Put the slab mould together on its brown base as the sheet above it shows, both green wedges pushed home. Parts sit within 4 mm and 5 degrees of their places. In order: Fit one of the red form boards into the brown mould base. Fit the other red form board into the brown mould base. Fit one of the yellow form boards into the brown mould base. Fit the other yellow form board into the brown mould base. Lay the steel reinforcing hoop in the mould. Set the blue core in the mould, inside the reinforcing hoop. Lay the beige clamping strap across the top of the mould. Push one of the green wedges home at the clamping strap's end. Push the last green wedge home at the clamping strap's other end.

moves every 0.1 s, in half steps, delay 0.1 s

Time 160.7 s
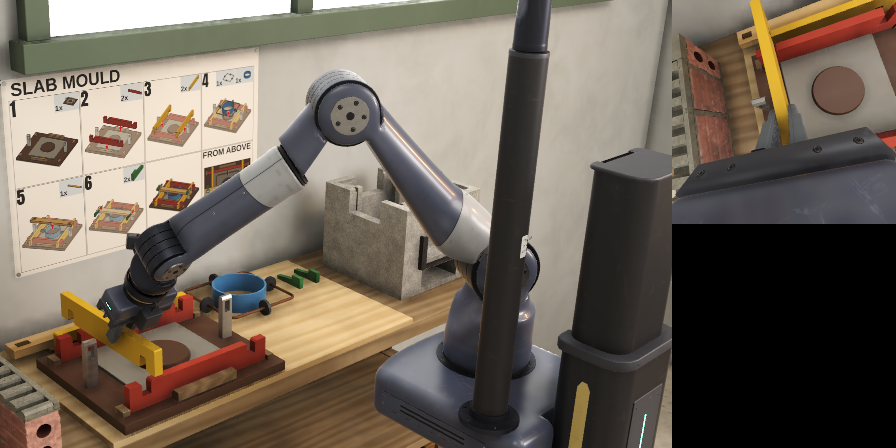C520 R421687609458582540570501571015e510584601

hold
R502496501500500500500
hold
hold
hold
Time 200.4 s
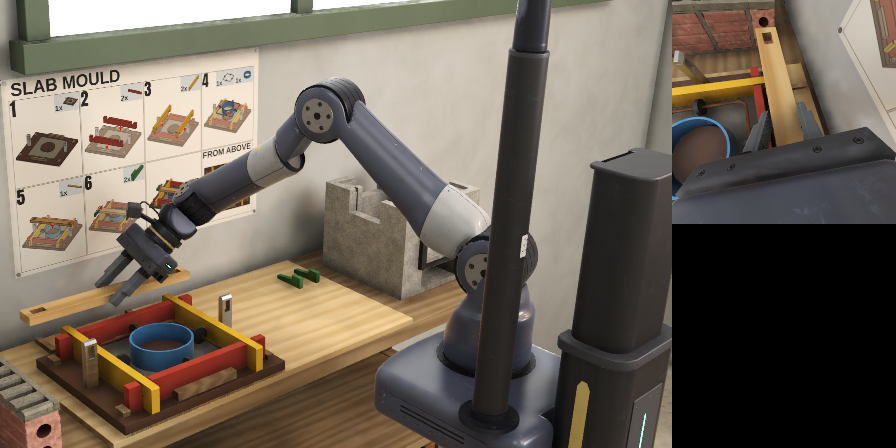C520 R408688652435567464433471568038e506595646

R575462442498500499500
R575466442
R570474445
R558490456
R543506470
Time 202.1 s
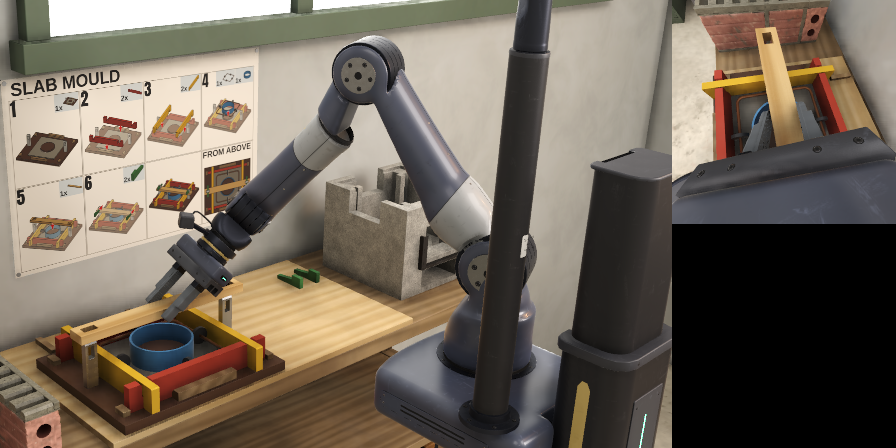C520 R434686631436568463432473568038e519578636

R503522499
R503524499
R502524501
R502524501
R502520501
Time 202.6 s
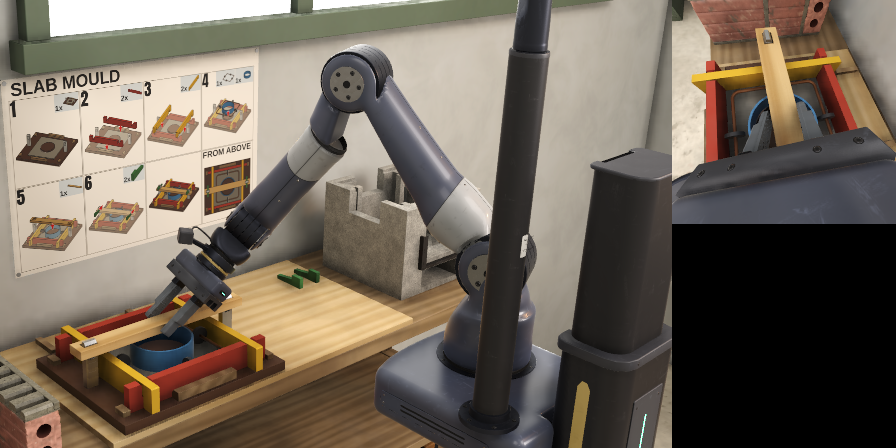C520 R433692631436568464432473568038e515582637

R502514501
R502508501
hold
hold
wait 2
R503500499500500500517
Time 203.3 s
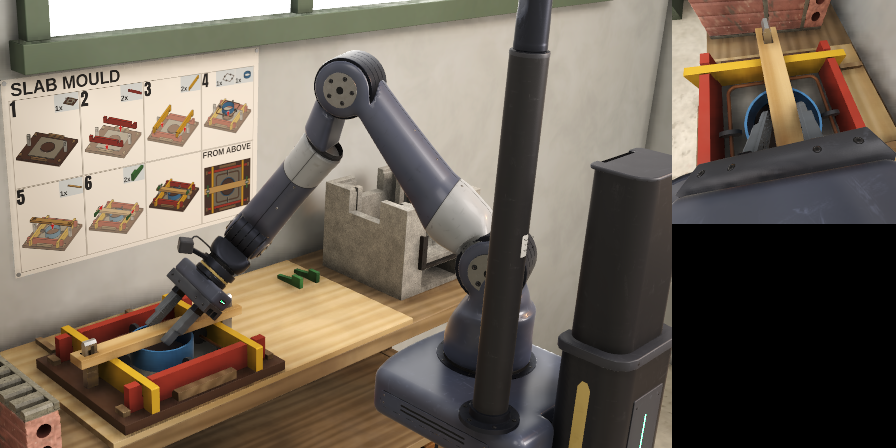C520 R433696631436568463432473568038e513584638

hold
R502500501
hold
hold
hold
R511476506
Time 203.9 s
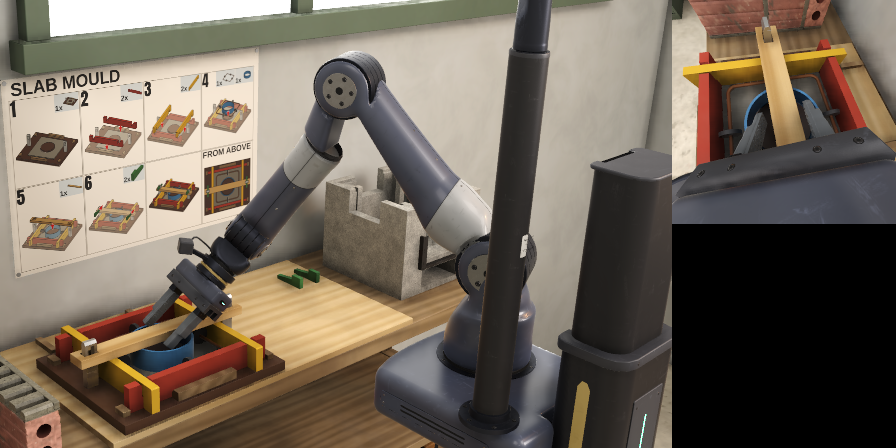C520 R433696631436568463432473568055e513584638

R520454510499500502500
R528442517499502502500
R531442527499508502497
R539454548498520499500
R548470568495530496500
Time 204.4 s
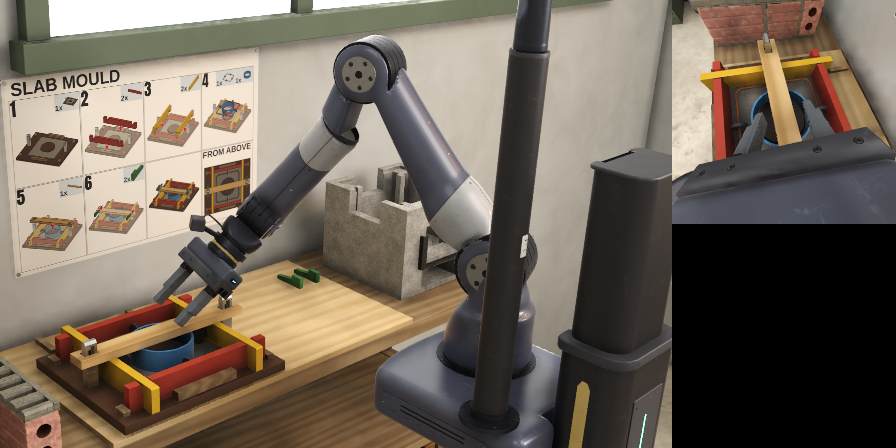C520 R438685635434567465434473570052e522576638

R552482582495536496500
R556486589494540498497
R559492592492542498500
R558498594493542496497
R560506595493542496500
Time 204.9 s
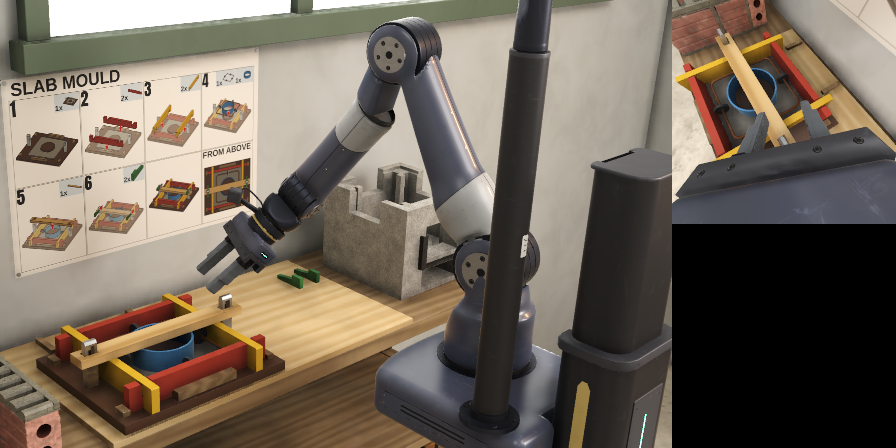C520 R452680657428567485461479590049e534570641

R561512593492542498500
R559512592494542498500
R561512593494542498496
R561512591494542500500
R561514593494544500500
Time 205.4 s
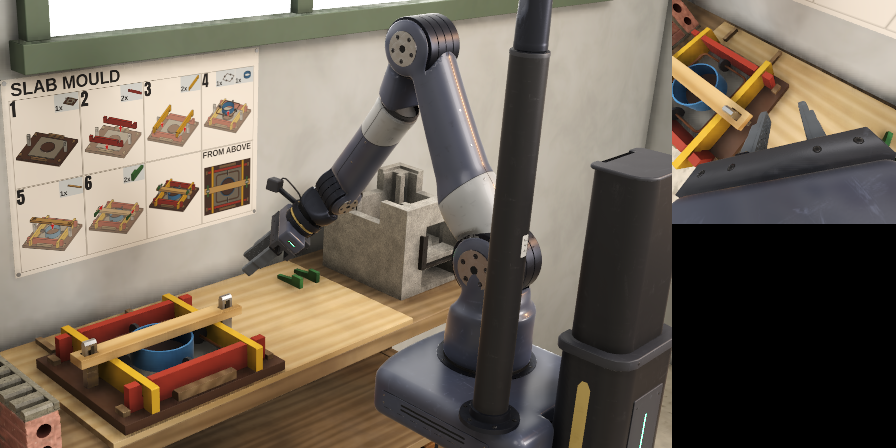C520 R468683683428569509499486599042e541569648

R559514590494542500500
R561514591493542502496
R562520589493542502500
R561526591493544502500
R558530588493542502500
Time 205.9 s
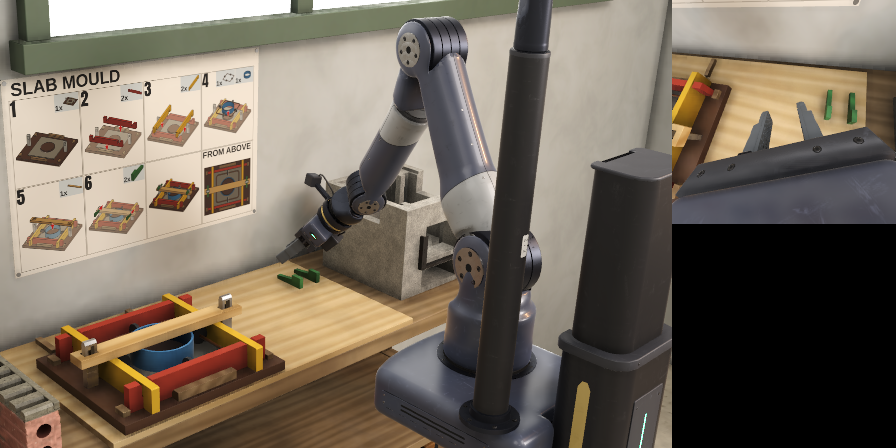C520 R485688709435569532538494592038e546572658

R557536583493540502496
R548536572495534503500
R538534558495528503500
R521532538497518501500
R505528523498510499500
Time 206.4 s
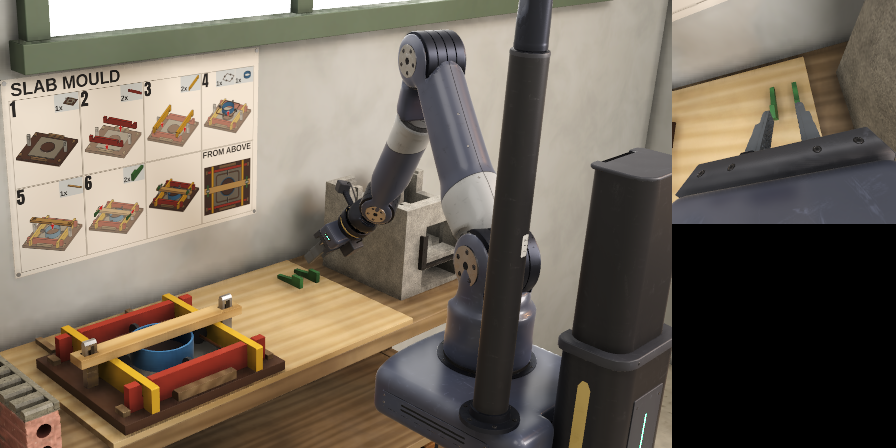C520 R498696728446570547565500576034e547579669

R499516510
R499504502
hold
hold
hold
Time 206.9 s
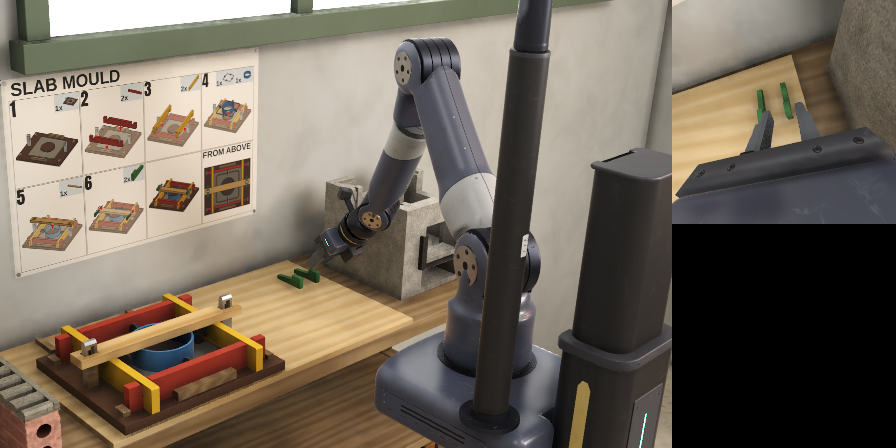C520 R500701733450571549570501571034e545582673

hold
hold
R501500498
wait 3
R498510506503500503500
R494522511505500506500
R491530514
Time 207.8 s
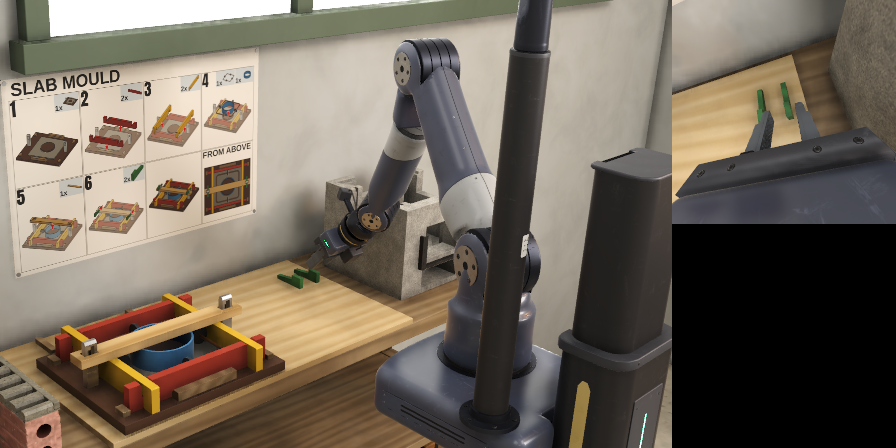C520 R499702733449570550570501571034e545584674

R492532512503500503500
R491530510
R494524506
R497512503
hold
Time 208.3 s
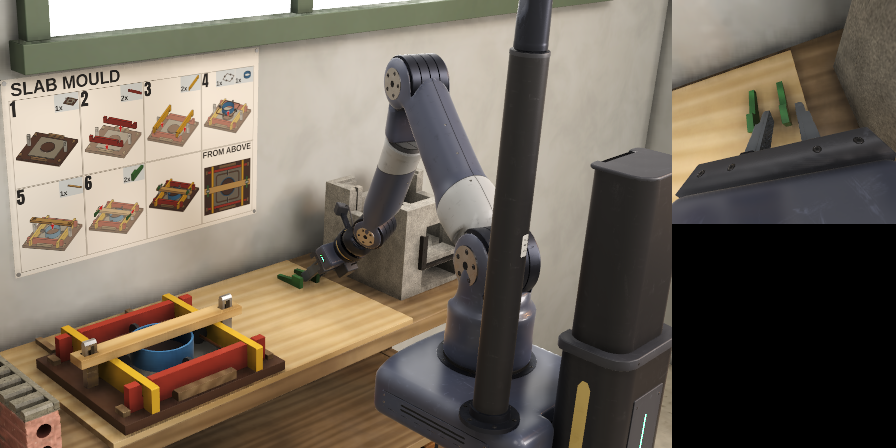C520 R497711736447568551570501571034e542591680

hold
R501498498500500500466
hold
hold
hold
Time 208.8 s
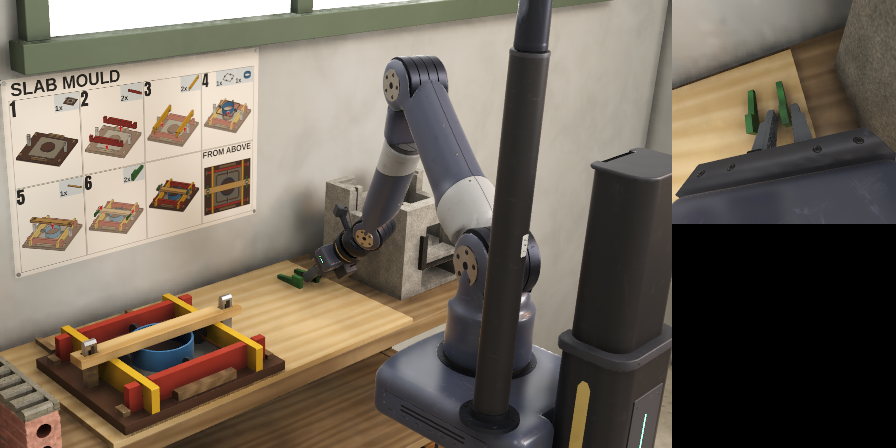C520 R497711736447568551570501571017e541592680

hold
hold
hold
hold
R500474500
R499450496
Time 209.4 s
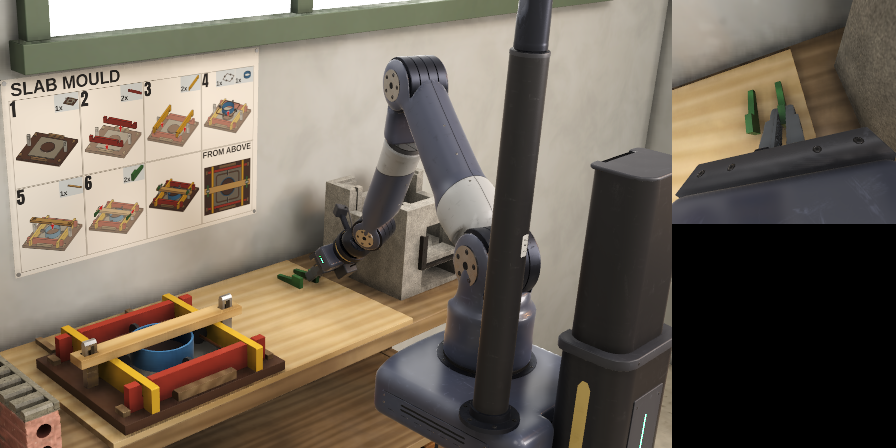C520 R497711736447568551570501571009e541592680

R493434481
R484430464498500499500
R473434439494498498500
R466444422492496498500
R462446414490496497500
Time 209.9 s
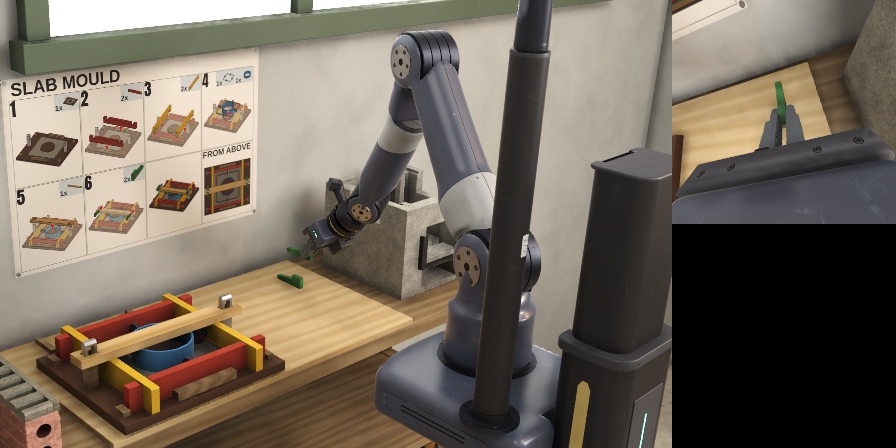C520 R492693727448570549570502572009e544579667

R461450412490496497500
R460456409491498495500
R458464407492498493500
R458474409494498492500
R458482409496500492500
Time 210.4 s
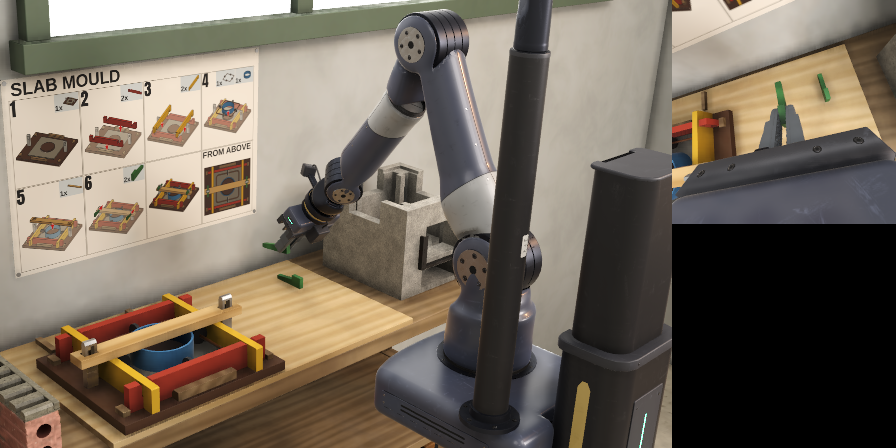C520 R481681702450576542568504573009e544567646

R459490411498502493500
R462496416502502494500
R462500416503502497500
R457500411503504499500
R452500407504504499500
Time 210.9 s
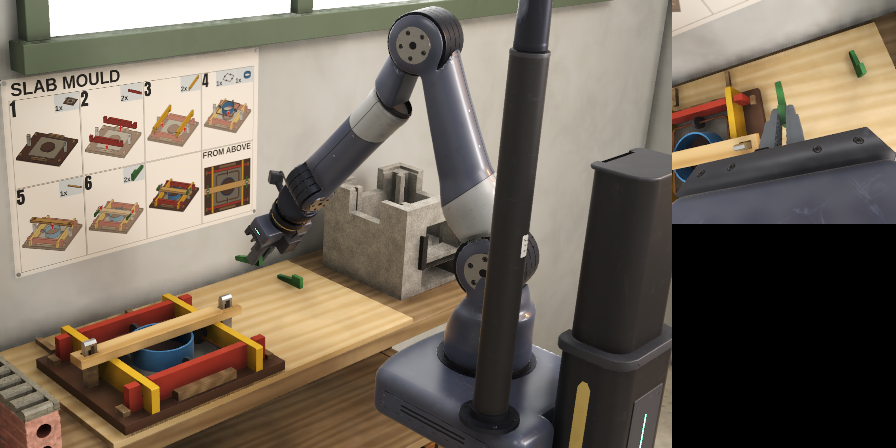C520 R469680678456578543570500572009e541564633

R451500409508502502500
R454500408507500504500
R454498408506500506500
R452498407506500508500
R452498407504500508500
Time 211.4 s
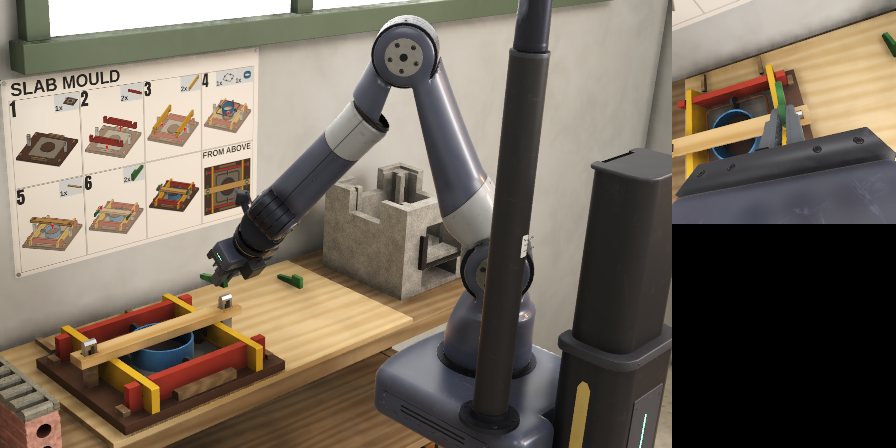C520 R456680652454574549571497570009e533566620

R450498406504500508500
R452500407504498508500
R452504407503498505500
R451506405503500505500
R452510407501500504500
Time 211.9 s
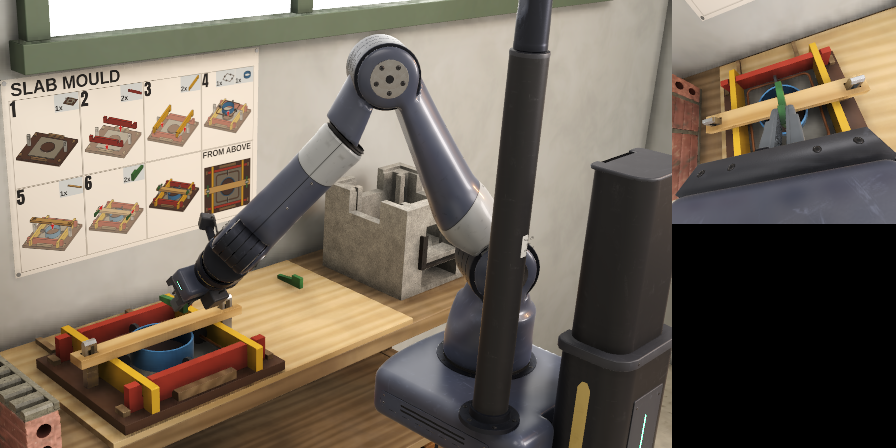C520 R442680626450569552571499570009e524572607

R454512408501498504500
R453514410
R453516410
R459520424499498502500
R466522447
